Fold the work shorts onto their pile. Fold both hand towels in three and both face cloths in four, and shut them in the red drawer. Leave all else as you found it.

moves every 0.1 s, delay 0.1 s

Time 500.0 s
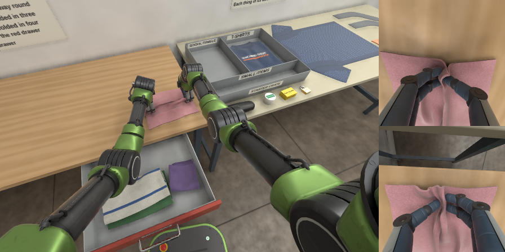C555 R493684425501600498548497412009t500488643i512514644m488515644e527613329 L446684404500600500464500593000t500509644i512492646m488494646e446629301 E490555

Rt500493502i500505502m500504502
Rt500491502i500506502m500506502
Rt500491503i500507502
Rt500491503i500507502m500507502
R501504497t500495502i500504502m500504502
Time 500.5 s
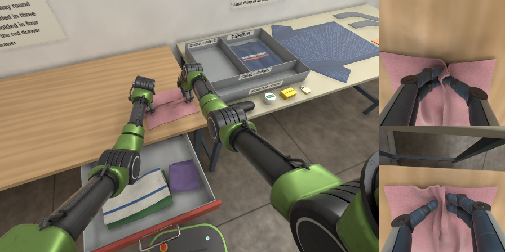C555 R493684425501600498548498412017t500483644i512517645m488517645e527613329 L446684404501600500464500593000t500509644i512492646m488494646e446629301 E490555

Rt500501500i500499500m500499500
Rt500505499i500495499m500495499
Rt500508497i500493498m500493498
Rt500509497i500492498m500492498
R501503497t500514494i500488496m500488496
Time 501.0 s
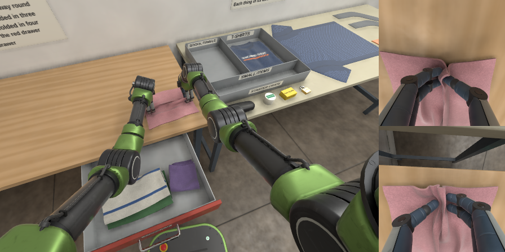C555 R493684425501600498548497412009t500488643i512514644m488514645e527613329 L446684404501600500464500593000t500509644i512492646m488494646e446629301 E490555

R501503497t500515493i500487496m500487496
Rt500516492i500486495m500486495
Rt500517492i500486495m500486495
hold
R500504498
Rm500486494
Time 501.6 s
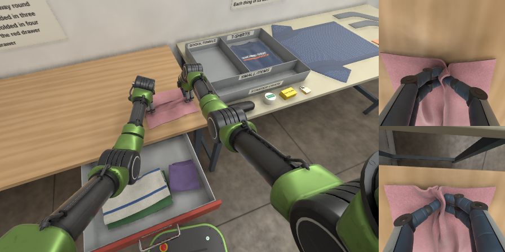C555 R494684424501600498548497412004t500489642i512511644m488511644e527613329 L446684404501600500464500593000t500509644i512492646m488494646e446629301 E490555

Rt500518491
hold
hold
R501499497 L500496500
R501494497 L500492500
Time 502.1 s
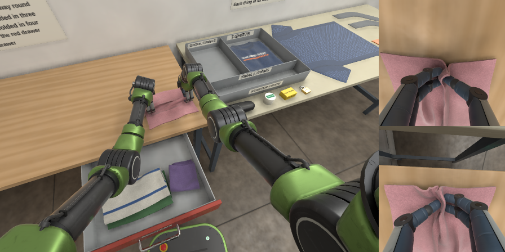C555 R493684425501600498548497412004t500490642i512511644m488511644e527613329 L446684404500600500464500593000t500510644i512492646m488494646e446629301 E490555

R500489497 L500487501
R500483497i500486494 L500483500
R499478498503499501500 L500479500502500501500
R498474498505498502500 L498476500504499502500
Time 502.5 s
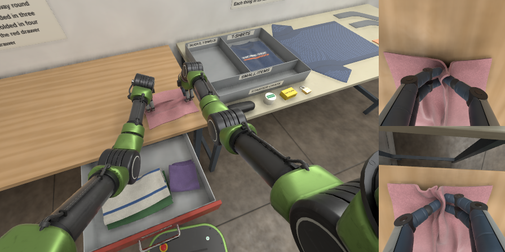C555 R494681423501600497548497412004t500490642i512511644m488511644e527616326 L446680404501600500464500593000t500509644i512492646m488494646e447628300 E490555

R496471498507496503500 L496472502507499503500
R494467500509496503500 L493469504508498503500
R492466501510495504500 L490467506509498503500
R490465502511495504500 L488466507509498504500
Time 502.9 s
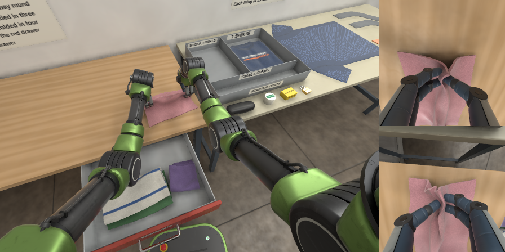C555 R492671424498600506551506414004t500489643i512511644m488511644e528622322 L445671405497600508463492593000t500510644i512493646m488494646e447630299 E490555

R489468504511496504500 L487468508510499504500
R489471506512497504500 L487471510511499504500
R488475511512498505500 L487475513512499504500
R487477516513499505500 L486477517512499505500
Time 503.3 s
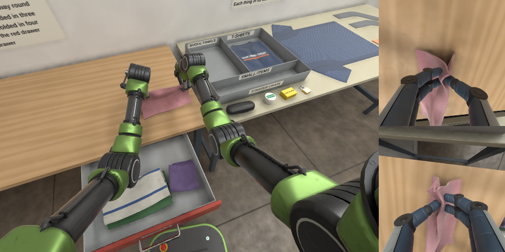C555 R488661426493598519555520419004t500489643i512511644m488510644e528625320 L440660409493598519462480590000t500510644i512493646m488494646e446631298 E490555

R484479521513500505500m500487495 L484480521513500505500
R484482523512500505500 L484482522512500505500
R488487517509500503500 L488488516509500503500i500518491
L494493508505500502500
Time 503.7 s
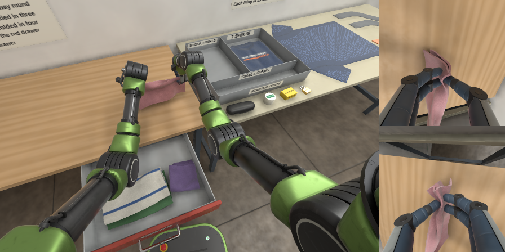C555 R483655434487594532553534423004t500489643i512510644m488509644e527622321 L435654416488594532463466586000t500510644i512493646m488495646e445630299 E490555

hold
hold
hold
hold
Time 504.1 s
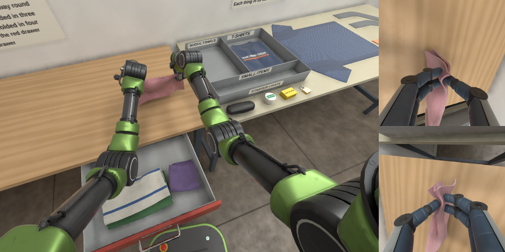C555 R482654435487593535553536423004t500489643i512510644m488509644e527622321 L434653418487593535464463585000t500510644i512493646m488495646e445630299 E490555

hold
hold
hold
hold
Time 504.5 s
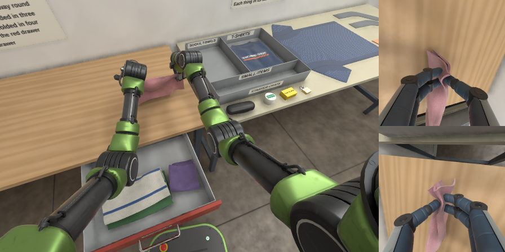C555 R482654435487593535553536423004t500489643i512510644m488509644e527622321 L434653418487593535464463585000t500510644i512493646m488495646e445630299 E490555

hold
hold
hold
hold
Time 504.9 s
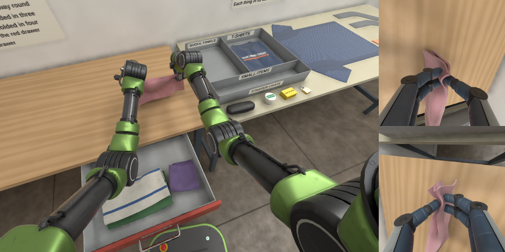C555 R482654435487593535553536423004t500489643i512510644m488509644e527622321 L434653418487593535464463586000t500510644i512493646m488495646e445630299 E490555

hold
hold
hold
hold
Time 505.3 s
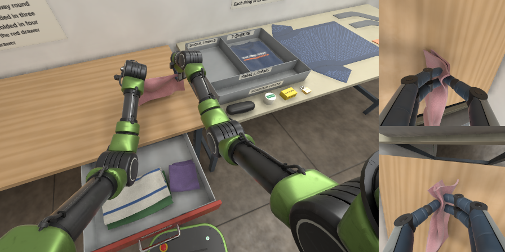C555 R482654435487593535553536423004t500489643i512510644m488509644e527622321 L434653418487593535464463586000t500510644i512493646m488495646e445630299 E490555

hold
hold
hold
hold
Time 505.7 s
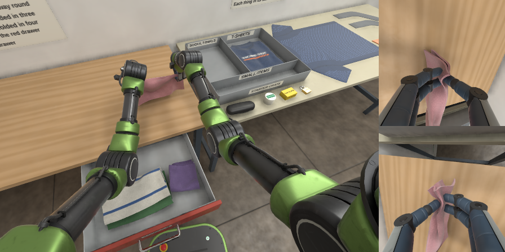C555 R482654435487593535553536423004t500489643i512510644m488509644e527622321 L434653418487593535464463586000t500510644i512493646m488495646e445630299 E490555

hold
hold
hold
hold
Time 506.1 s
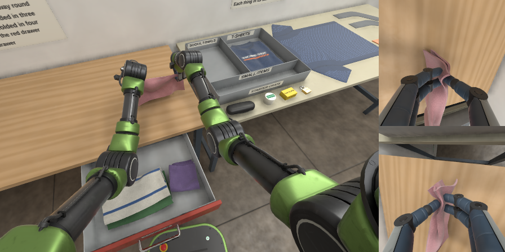C555 R482654435487593535553536423004t500489643i512510644m488509644e527622321 L434653418487593535464463586000t500510644i512493646m488495646e445630299 E490555

hold
hold
hold
hold
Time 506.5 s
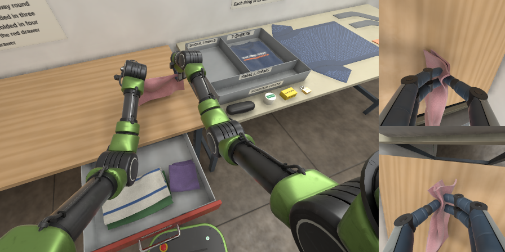C555 R482654435487593535553536423004t500489643i512510644m488509644e527622321 L434653418487593535464463586000t500510644i512493646m488495646e445630299 E490555

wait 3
R502504493505501503500 L502505492505500502500
R505509486509501505500 L506512484509500503500
R512516470508501504500 L512519468509500503500
R517519456 L517521455
